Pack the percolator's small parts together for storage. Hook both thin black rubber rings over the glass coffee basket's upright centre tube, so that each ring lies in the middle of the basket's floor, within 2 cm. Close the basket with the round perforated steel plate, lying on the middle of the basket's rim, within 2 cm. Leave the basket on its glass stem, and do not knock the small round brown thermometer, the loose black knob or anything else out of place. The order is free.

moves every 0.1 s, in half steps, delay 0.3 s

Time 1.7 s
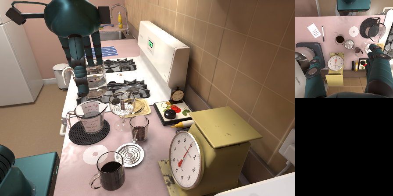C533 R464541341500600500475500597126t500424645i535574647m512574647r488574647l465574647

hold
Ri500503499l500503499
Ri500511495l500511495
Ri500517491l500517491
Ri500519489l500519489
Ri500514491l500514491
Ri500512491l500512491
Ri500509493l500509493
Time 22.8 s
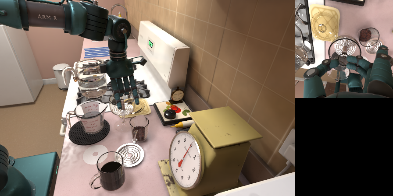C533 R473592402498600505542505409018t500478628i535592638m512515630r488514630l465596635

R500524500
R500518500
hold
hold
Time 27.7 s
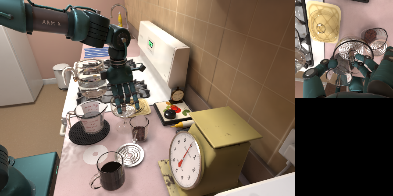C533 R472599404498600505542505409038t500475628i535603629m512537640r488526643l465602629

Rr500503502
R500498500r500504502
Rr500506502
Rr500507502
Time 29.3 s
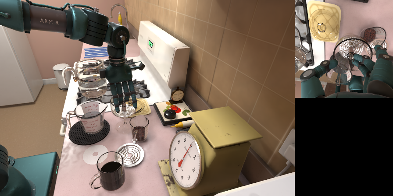C533 R471597403498600505542505409038t500475628i535584642m512533638r488531646l465579645

hold
Rm500513501r500514501
Rm500513500r500511499
Rm500513499
Ri500497501m500513499
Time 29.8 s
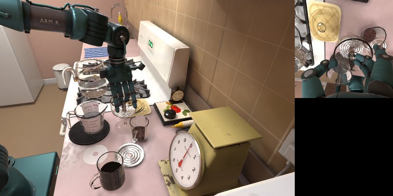C533 R471597403498600505542505409047t500475628i535582643m512540639r488540647l465576646

Ri500494503m500513499r500504499l500498500
Ri500493503m500511499r500502500
Ri500494503m500505501r500501500
Rm500501502l500501500
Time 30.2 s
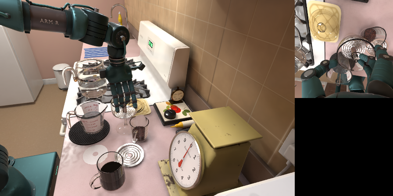C533 R471597403498600505542505409055t500475629i535584642m512548639r488549647l465577645

Ri500498501m500498502
Ri500501500r500499500
Ri500504499
Ri500505498
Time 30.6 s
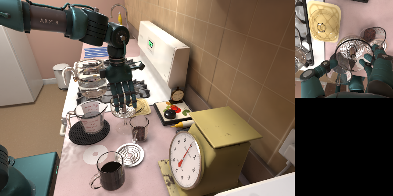C533 R471597403498600505542505409063t500475629i535578645m512560640r488552646l465575646

R500496500
R500488498i500500499m500499503
R502476498500500498500i500499500m500495504
R504468500498500496500
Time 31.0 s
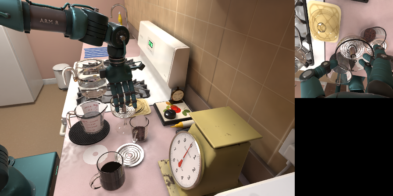C533 R471597403498600505542505409061t500475628i535582643m512558641r488551646l465576646

R504466502497500494500m500497503
R504468502495500493500m500500502
R504476500
R502488500498500498500m500503501
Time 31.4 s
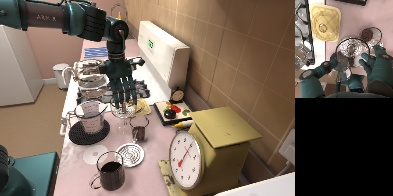C533 R472592403500600504542504409059t500475628i535582643m512554644r488551646l465576646

hold
hold
hold
R508492503502498496500t500492508i500519487m500491500r500497500l500519489
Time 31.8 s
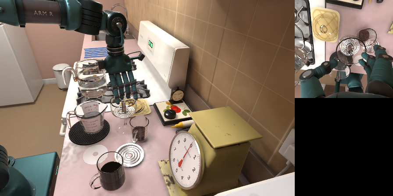C533 R472588403502600502542501409060t500475628i535582643m512556646r488551646l465576646

R520486504503496494500t500471516m500494500r500501500l500520489
R546486507505496486500t500469515i500516489m500499500r500505500l500517490
R573492511508494481500t500471510i500508494m500507500r500509500l500512491
R595496514509494473500t500480504i500504497m500510500r500511500l500508493
R609502515509494469500m500508500r500509500
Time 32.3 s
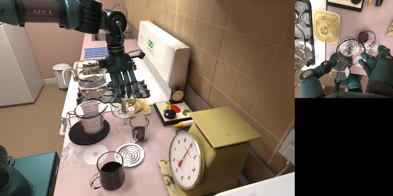C533 R474586404505600503543501410064t500469634i535594635m512552646r488550646l465589639

R613502515507496467500t500492501m500505500
R615504516507496467500t500494500
R613510517506496464500t500495500
R607522517503498466500
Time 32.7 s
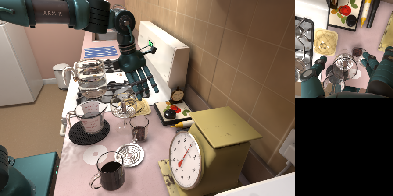C533 R492585407521597509547498412101t500441644i535603629m512561646r488561647l465601630

R597542518497498468500
R583562514493500469500
R567580515488500475500
R553588513486502478500
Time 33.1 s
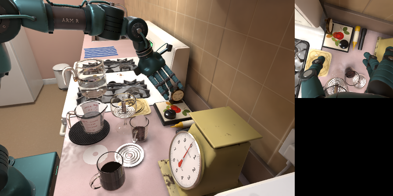C533 R515587410541590513548491413108t500436644i535603629m512563646r488563647l465602629

R541586512486502482500
R533576509485502484500
R523556506489500489500
R516536506493500493500
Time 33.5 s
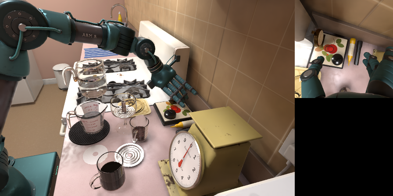C533 R529599412555583509546479414110t500435644i535603629m512563646r488563647l465602629

hold
R502506502
hold
hold
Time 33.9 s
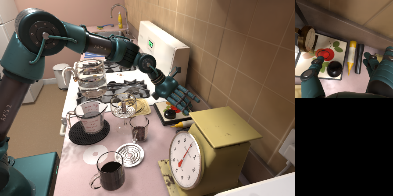C533 R536613414562578501543467416110t500435644i535603629m512563646r488563647l465602629

hold
R506510503
R514522503
R518530504
R514528503
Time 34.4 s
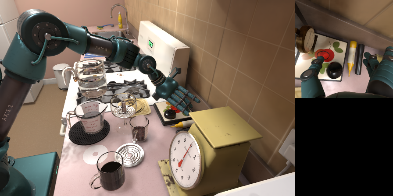C533 R536614414563578500542466416110t500435644i535603629m512563646r488563647l465602629

R504524500
R492516499498498500500
R478506498494496501500
R466500499489492505500
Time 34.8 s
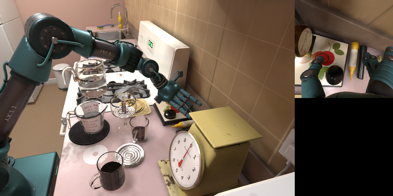C533 R539619415563578500543466416110t500435644i535603629m512563646r488563647l465602629

R460500500485488507500
R458498500483486508500
R458498500479486510500
R462498498477484512500
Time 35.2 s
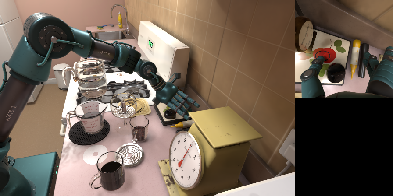C533 R535620415562579500545464418109t500436645i535603629m512563646r488563647l465602629

R462500500477482512500t500497499
R466500499477484512500
R470504499481486508500
R478506502483486506500t500496499
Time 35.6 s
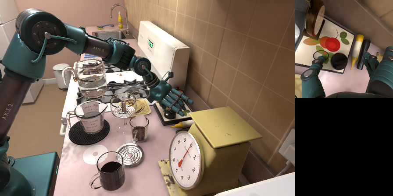C533 R527619414557582495555458428108t500437645i535603629m512563646r488563647l465602629

R482506500487488505500t500497500
R484508500490492503500t500498500
R486508499494496501500t500499500
R490508501t500501500
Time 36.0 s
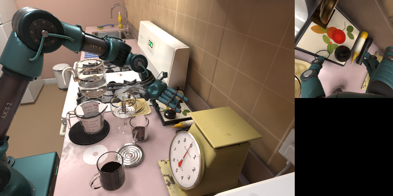C533 R522619414553584491563454438108t500436644i535603629m512563646r488563647l465602629

hold
R498502500
hold
hold
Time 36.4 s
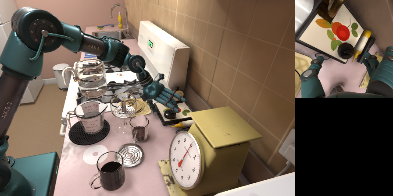C533 R519621414552585489567451444111t500434644i535603629m512563646r488563647l465602629

hold
R504502500
R506506501
R506512499
R504514498498500500500
R503512494498498500500
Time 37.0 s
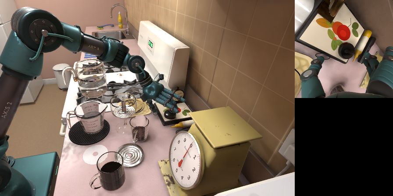C533 R518621414552585489567451444110t500435644i535603629m512563646r488563647l465602629

R499508492496498502500
R498504484496496504500
R498504482496496504500
R499504474493494505500
